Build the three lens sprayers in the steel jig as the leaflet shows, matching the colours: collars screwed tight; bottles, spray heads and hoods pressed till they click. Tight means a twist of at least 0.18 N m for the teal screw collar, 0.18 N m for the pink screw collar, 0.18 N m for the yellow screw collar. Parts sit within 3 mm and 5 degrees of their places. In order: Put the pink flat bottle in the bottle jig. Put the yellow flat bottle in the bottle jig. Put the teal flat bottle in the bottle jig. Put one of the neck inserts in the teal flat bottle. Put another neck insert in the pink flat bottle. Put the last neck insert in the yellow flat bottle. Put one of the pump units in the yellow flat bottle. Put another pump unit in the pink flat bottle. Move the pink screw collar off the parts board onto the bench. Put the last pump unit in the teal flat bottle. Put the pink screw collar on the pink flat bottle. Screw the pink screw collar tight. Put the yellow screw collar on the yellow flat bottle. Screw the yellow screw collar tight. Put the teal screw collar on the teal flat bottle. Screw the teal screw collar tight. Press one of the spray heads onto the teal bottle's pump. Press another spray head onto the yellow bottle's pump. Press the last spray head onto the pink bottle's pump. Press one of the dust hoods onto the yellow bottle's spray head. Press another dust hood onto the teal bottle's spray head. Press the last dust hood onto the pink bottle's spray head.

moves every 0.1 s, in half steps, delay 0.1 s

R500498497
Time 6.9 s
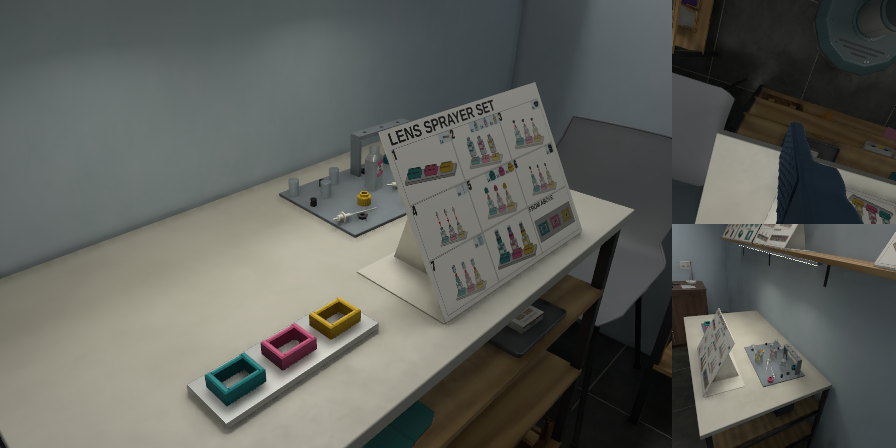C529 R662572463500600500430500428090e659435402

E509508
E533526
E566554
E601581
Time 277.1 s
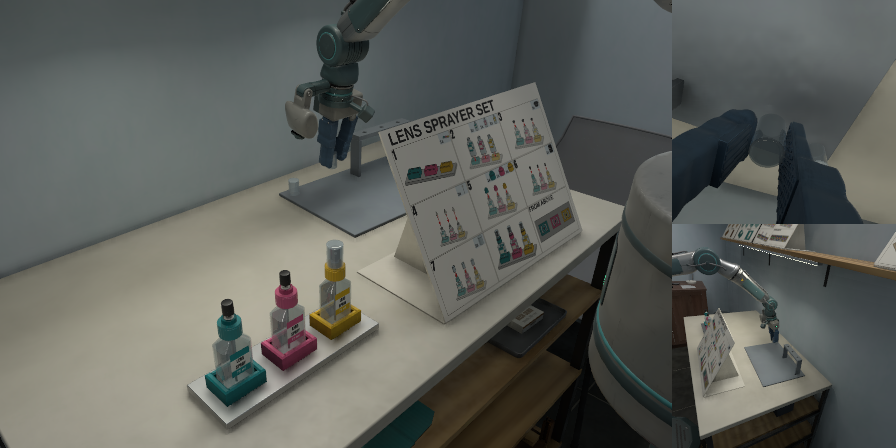C529 R494613521487598513430500428022e554495455

R475476365
R476476367
R475478365
R475478365
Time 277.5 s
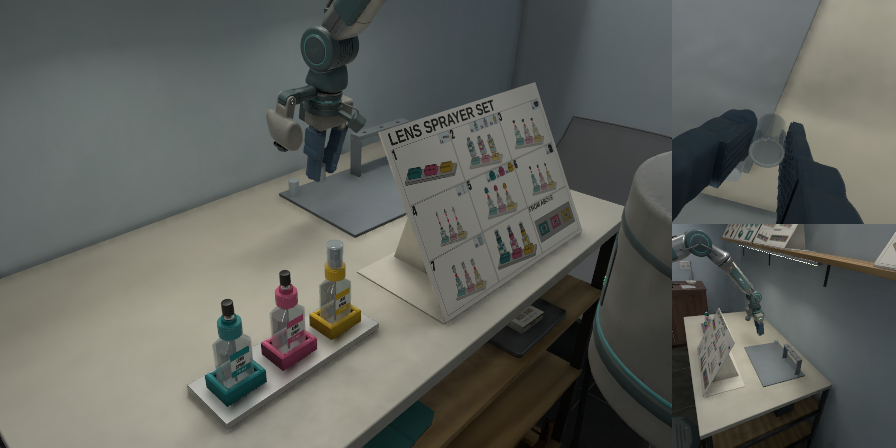C529 R488609494487598513430500428022e549479441

R475476365
R475476368
R475476368
R476478370
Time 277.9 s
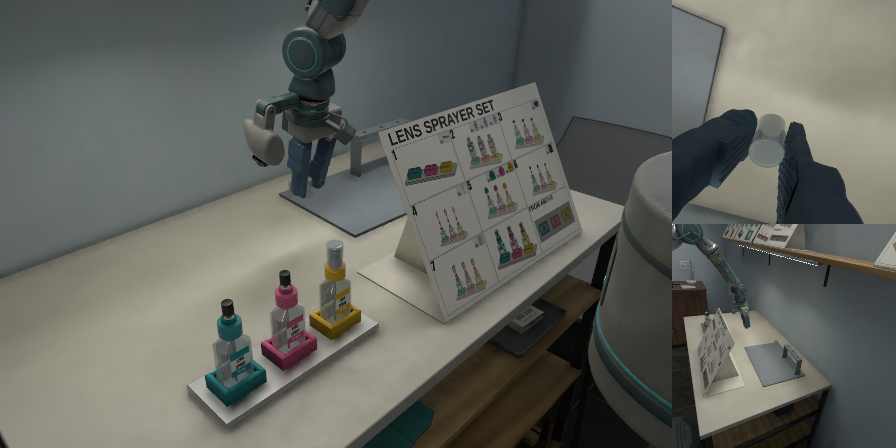C529 R483605467488598513430501428022e545469427

R478478368
R476476367
R476476367
R476476370
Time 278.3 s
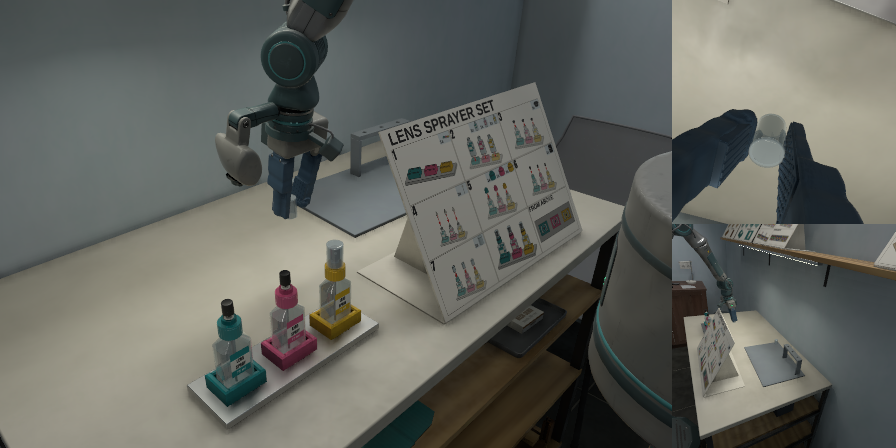C529 R478601440488598513430501428022e542463411

R476478370
R476478370
R478478368
R475476368
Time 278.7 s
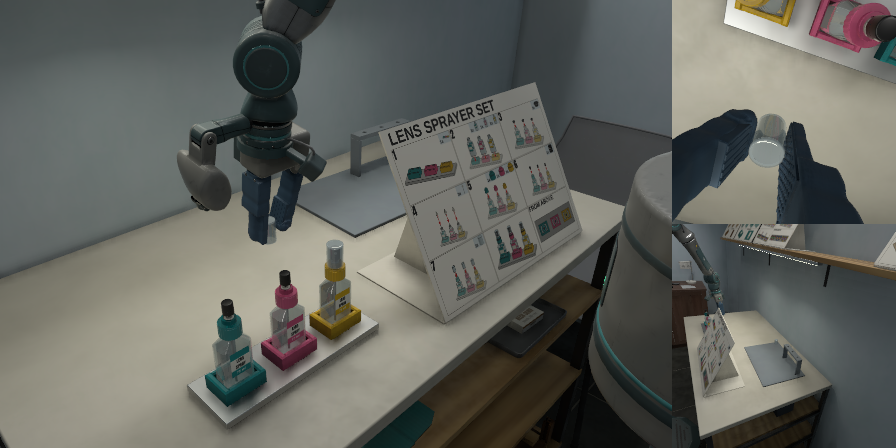C529 R473597414488598513430501428022e540460395

R478476371
R479478378
R484482404
R488486431
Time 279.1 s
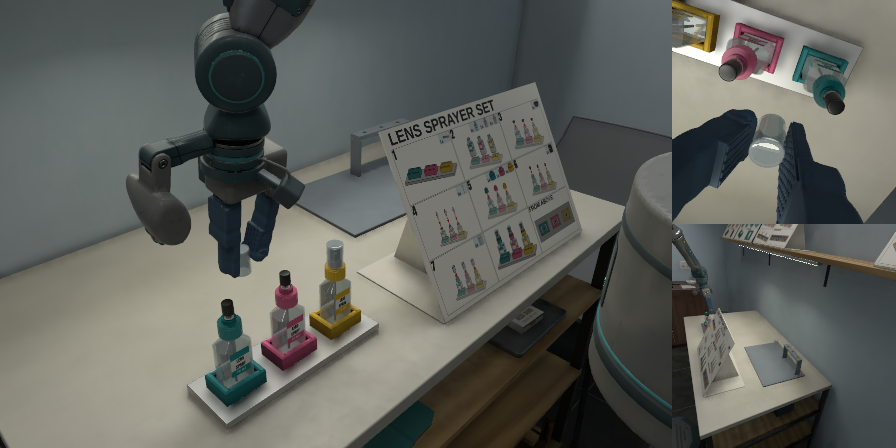C529 R468592388488598513430501428022e540459380

R495492460
R497494480
R502496493
R503496497
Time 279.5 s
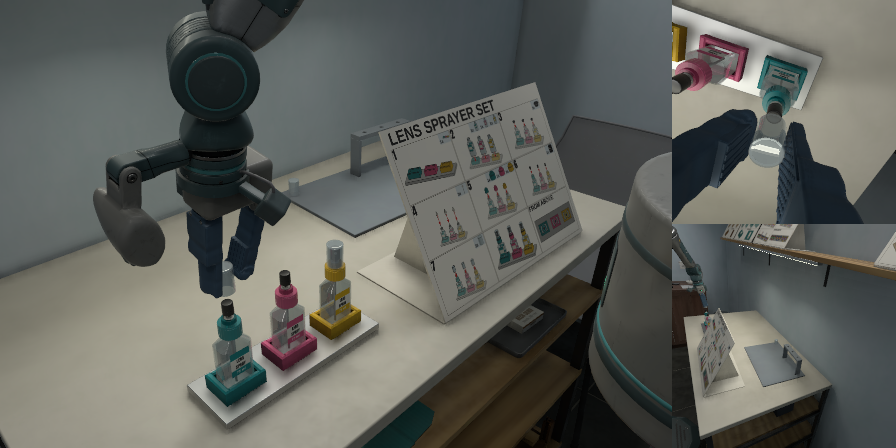C529 R466591377488598512430500428022e540459375

hold
hold
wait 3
R504498504
hold
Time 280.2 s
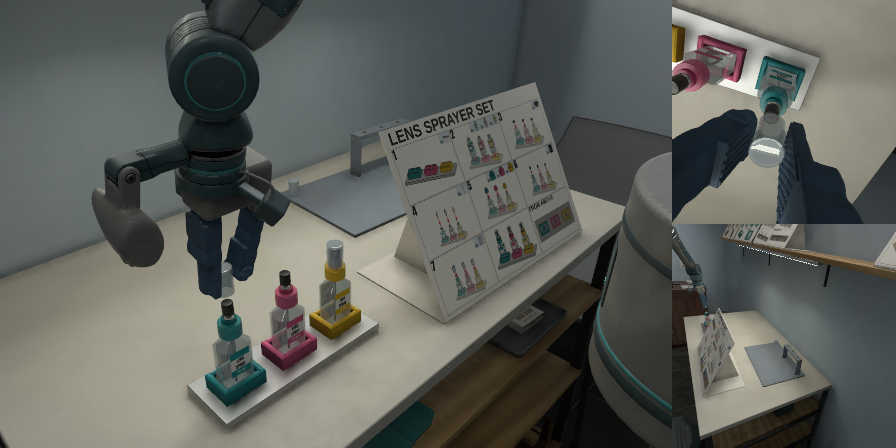C529 R466591377488599512430500428022e540459375

hold
R504496501
hold
hold
R503510500500500503500
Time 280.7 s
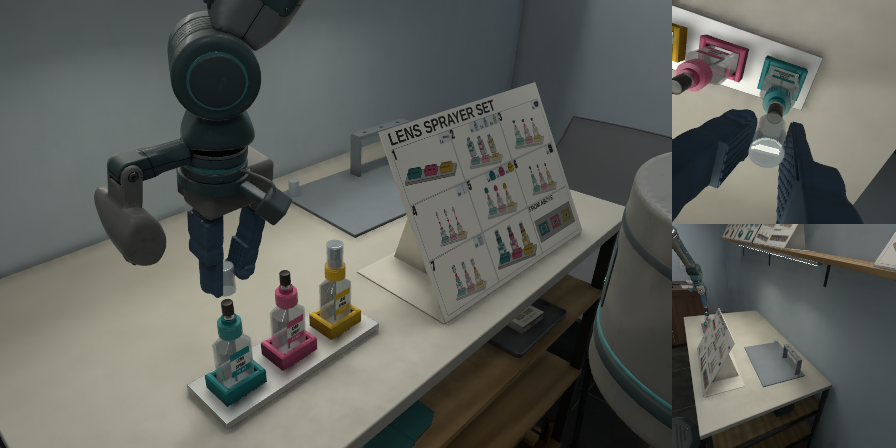C529 R466591378488599512430500428022e540459375

R501522499501500504500
R503532500
R503532500
R503530500
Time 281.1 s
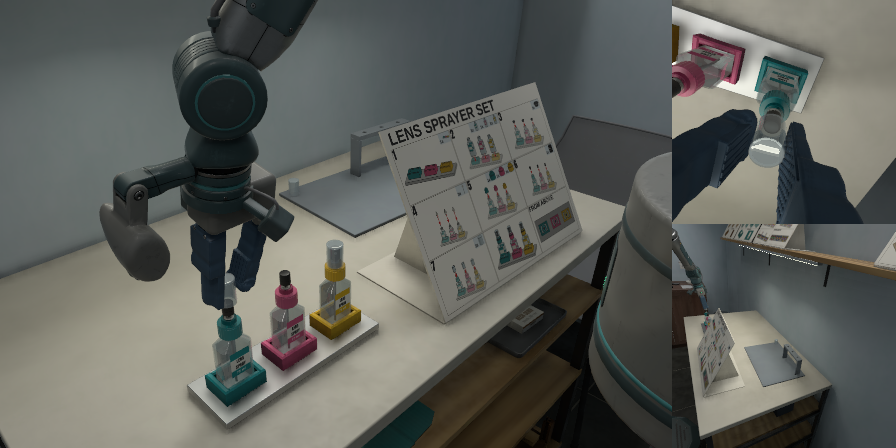C529 R466596378486598513430500428022e538461375

R503524500
R503516500
R503508500
R503504500
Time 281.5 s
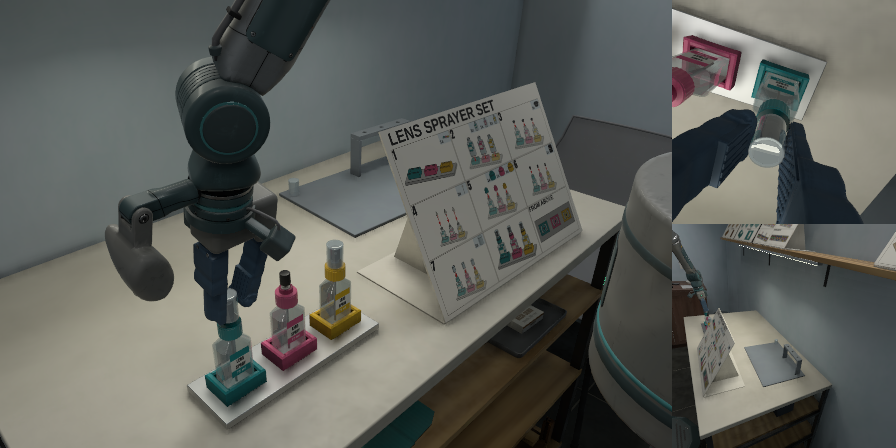C529 R466600378486598513430500428022e536464375

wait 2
R501502501
R500502503
R499500501
R500500497
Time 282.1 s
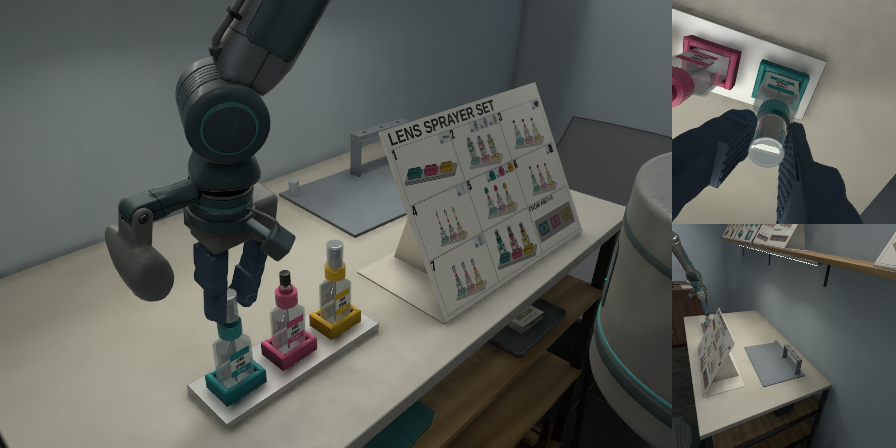C529 R466601378486598513430500428022e536465375

hold
R504494496
R506496497
R507496499
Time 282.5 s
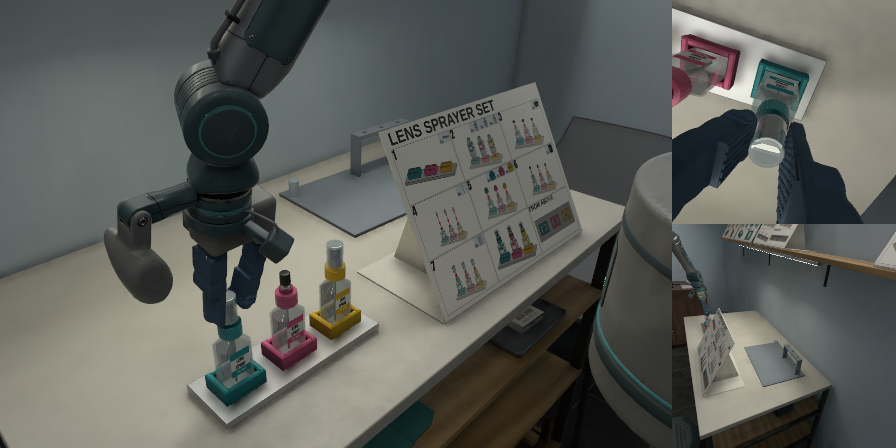C529 R465601378486598513430500428022e535465375

R508496500
R507496502
R506496503
R503496503
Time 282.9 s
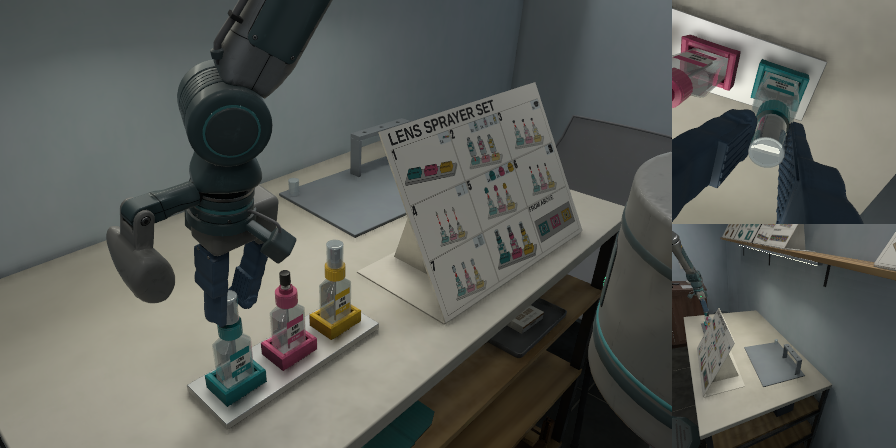C529 R466601378486598513431499428022e536464375

R501496501
hold
R501498499
R503500497
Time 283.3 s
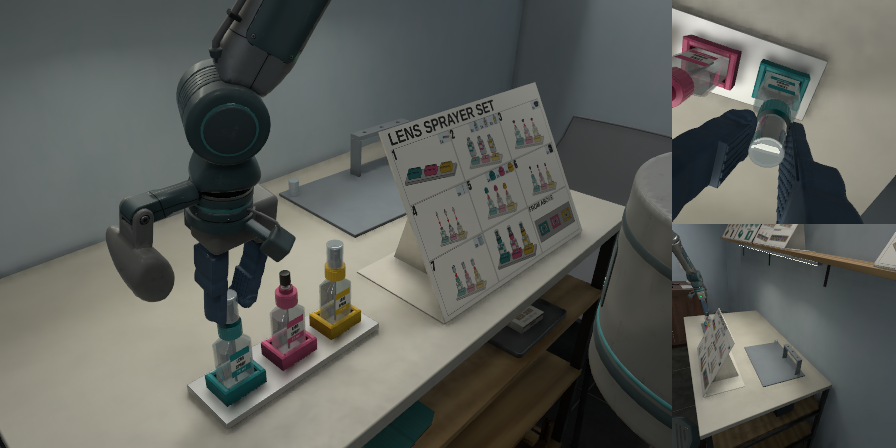C529 R466601378486598513430499428022e536465375

hold
hold
hold
R504504499
R504510499
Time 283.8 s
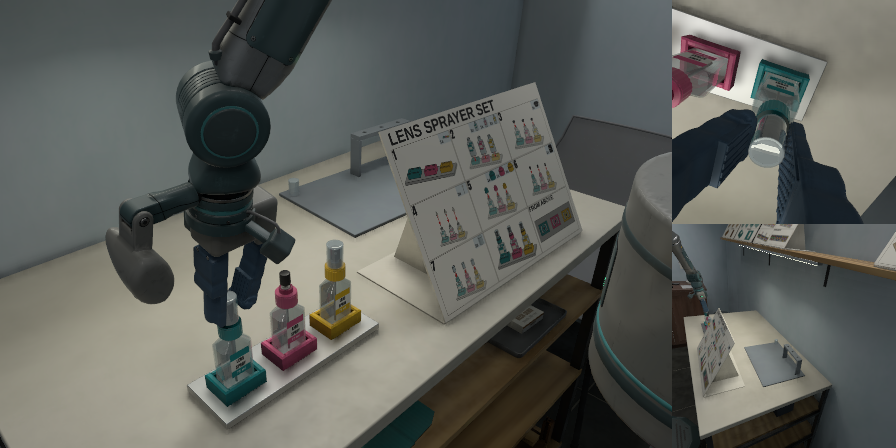C529 R466601378486598513430499428022e535465375

R503512500
R503514500
hold
R504514499
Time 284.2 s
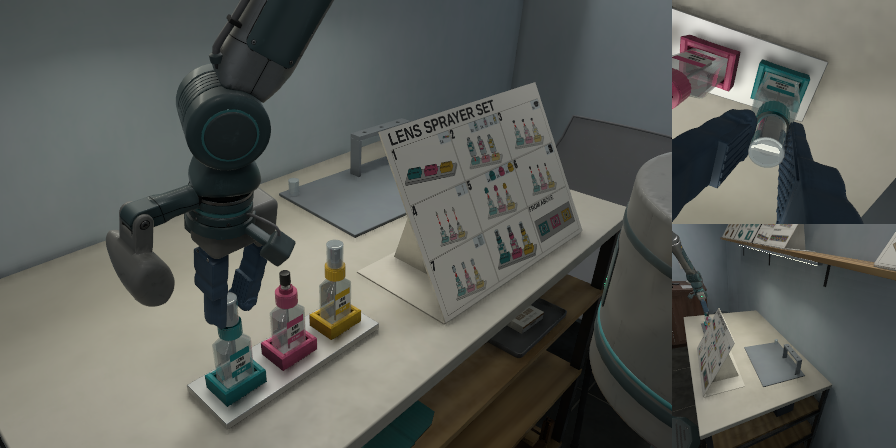C529 R466602378486598513430500428022e535466374

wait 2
R504506499
R504498499
R504494499
R504492499
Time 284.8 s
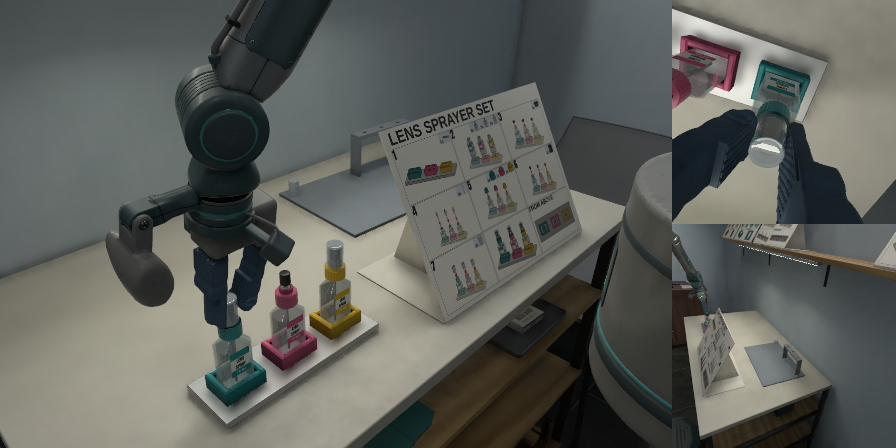C529 R466602378486598513430500428022e535466375

hold
hold
R504494499
R504496499500500500511
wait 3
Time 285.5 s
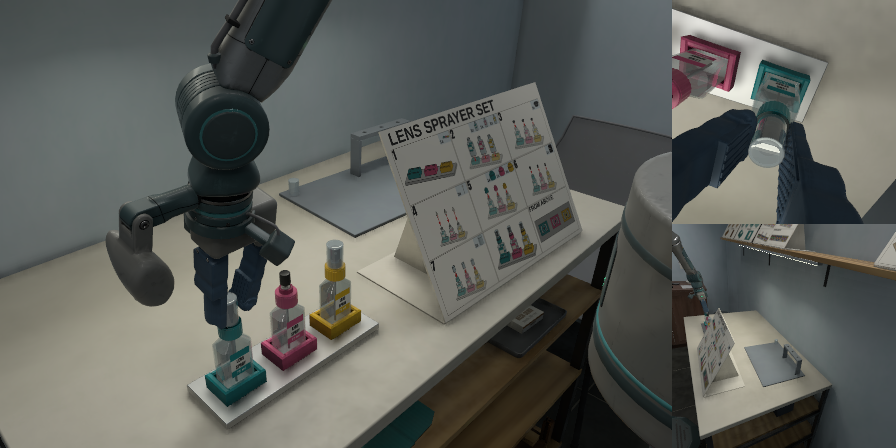C529 R466602378487598513430500428025e535465375

R503498500
R499498499
R497494497
R500476497
